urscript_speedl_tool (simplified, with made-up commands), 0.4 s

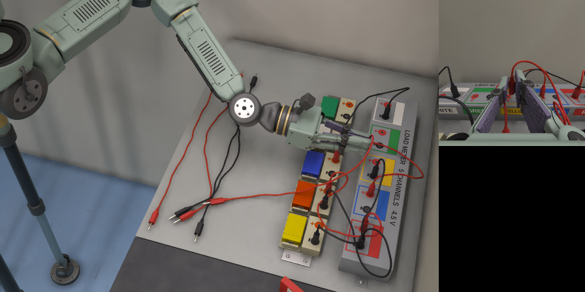R 282 966 815, 95 7 -30, -30 -1 -95, 12. Base. Camera 1084, -1 77 64, 100 1 0

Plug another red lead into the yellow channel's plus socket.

speedl(in_tool([-0.021, -0.017, 0.064, 0.00, 0.00, 0.00]), a=5)
rq_move(235)
set_base([0.000, 0.000, 0.000])
